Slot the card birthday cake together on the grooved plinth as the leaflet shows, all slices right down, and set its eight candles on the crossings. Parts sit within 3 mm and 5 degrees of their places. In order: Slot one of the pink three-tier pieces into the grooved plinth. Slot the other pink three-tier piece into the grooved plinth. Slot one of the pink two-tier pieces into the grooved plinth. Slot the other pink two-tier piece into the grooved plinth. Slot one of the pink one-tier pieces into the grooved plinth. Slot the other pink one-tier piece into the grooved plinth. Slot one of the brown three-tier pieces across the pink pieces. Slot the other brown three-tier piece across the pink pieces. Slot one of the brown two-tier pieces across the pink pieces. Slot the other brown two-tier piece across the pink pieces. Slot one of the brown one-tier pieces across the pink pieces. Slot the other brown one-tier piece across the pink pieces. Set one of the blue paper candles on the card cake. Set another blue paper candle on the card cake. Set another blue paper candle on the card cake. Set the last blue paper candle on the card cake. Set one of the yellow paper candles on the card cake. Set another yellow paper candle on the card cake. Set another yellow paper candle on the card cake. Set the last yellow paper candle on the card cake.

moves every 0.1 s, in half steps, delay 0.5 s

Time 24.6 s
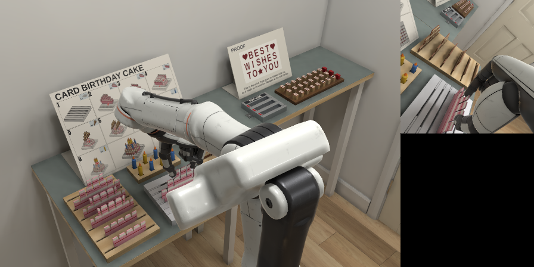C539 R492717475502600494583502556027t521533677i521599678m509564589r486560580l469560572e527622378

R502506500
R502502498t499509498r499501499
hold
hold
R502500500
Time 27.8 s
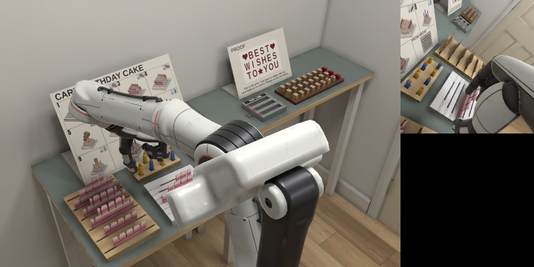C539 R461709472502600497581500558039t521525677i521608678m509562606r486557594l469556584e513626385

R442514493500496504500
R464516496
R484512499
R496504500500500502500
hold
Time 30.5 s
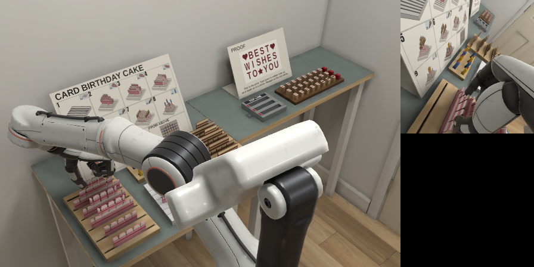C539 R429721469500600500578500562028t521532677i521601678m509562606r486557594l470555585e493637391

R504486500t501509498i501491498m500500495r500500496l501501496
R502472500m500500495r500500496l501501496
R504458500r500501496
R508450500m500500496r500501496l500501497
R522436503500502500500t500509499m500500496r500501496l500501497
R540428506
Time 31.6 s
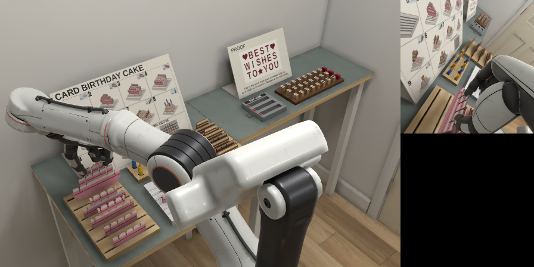C539 R433705470499600501579500561026t521534677i522599678m509561593r486558583l470558575e498634389

R605504515498504496500
R603516515500504496500
R601526515500504496500
R593538516500504496500
R579546512500504498500
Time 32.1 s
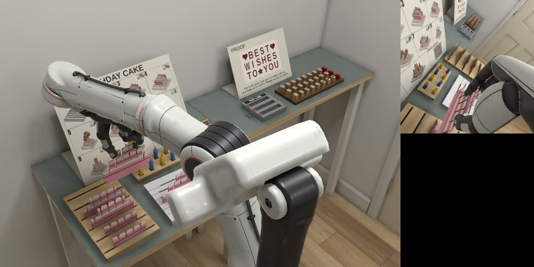C539 R458696474500600499581501559027t521534676i522600678m509564589r486560580l469560572e513626384

R558552509500504498500
R540552506
R520540503
R508528500
R502514498
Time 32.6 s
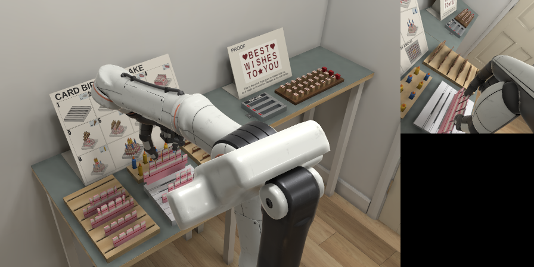C539 R483704478501600497583501556027t521534676i522600678m509564589r486560579l469560572e524622379

hold
hold
R502498500
hold
R502500502498500500500
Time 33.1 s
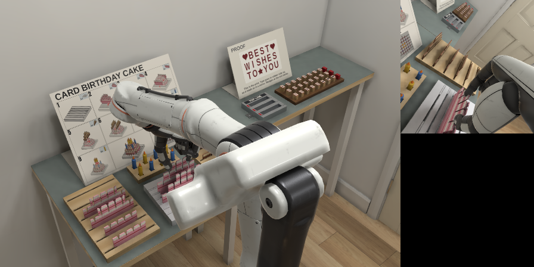C539 R489714479502600497583500556027t521534676i522600678m509564589r486560579l469560572e525622380

R502504504
R502506502
R502508500
R502510500
R500510500
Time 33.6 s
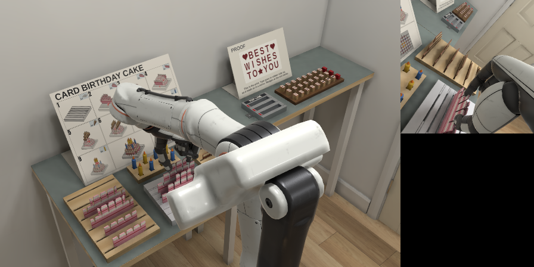C539 R489714479502600497583500556027t521534676i522600678m509564589r486560579l469560572e525622380

R500508498
R502508498
R502510500
R502510500
R502508500
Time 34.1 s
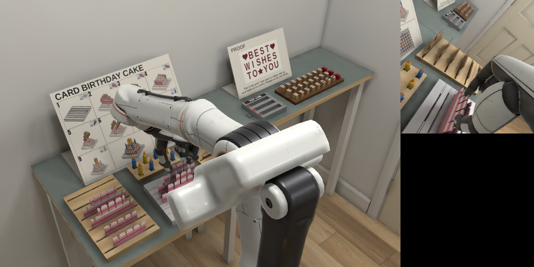C539 R489717480502600496583501556027t521534676i522600678m509564589r486560579l469560572e524623381

R502506498
R502504498
R500502498
R500500500
hold
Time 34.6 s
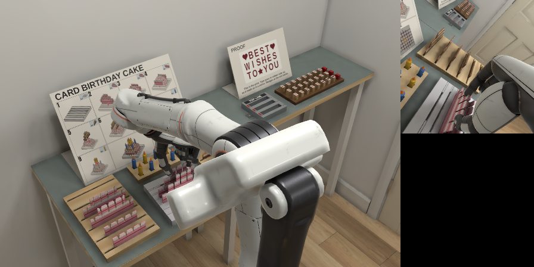C539 R489720480502600496583501556027t521534676i522600678m509564589r486560579l469560572e524623382

hold
hold
Rt501504499i500496499
Rt501500500i500499500
Rt500499500i500501500
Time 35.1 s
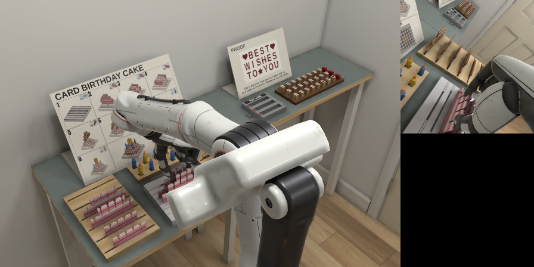C539 R489721480502600496583501556027t521534676i522600678m509564589r486560579l469560572e523623382

Rt499499500i500502500
Rt499498500i500502500
Rt500497500i500503500
Ri500502500
Rt500498500m500498507r500500504l501497504
R502490498m500497510r500498505l500498504
R502476498t500499500m500497511r500497510l501497508
R494458496t500494500i500506500m500500509r500499506l501499504
R478446491t500489500i500511500r500500505
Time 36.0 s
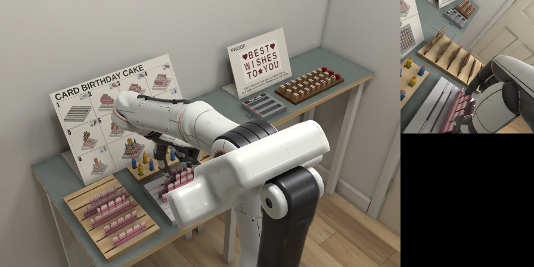C539 R489720480502600496583501556033t521530676i522604678m509564589r486560579l469560572e523623382

R453452482500498500500t500484500i500516500m500501504r500500503l500500502
R425474471t500484500i500515500
R408498464502496500500i500510500r500500503l500500502
R402510462502496502500r500500503l501500503
R402512464500496502500
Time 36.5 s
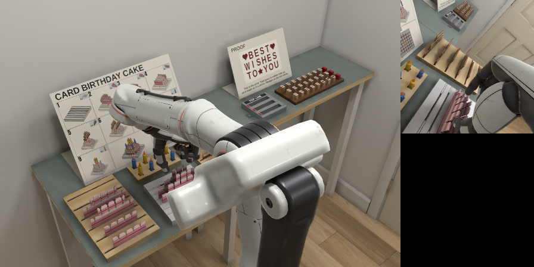C539 R487713479502600497583501556041t521524676i521610678m509562603r486558589l470556580e524622380

R402514464500496502500
R404518464500494504500
R410522466500494504500
R421524470500496504500
R435524473
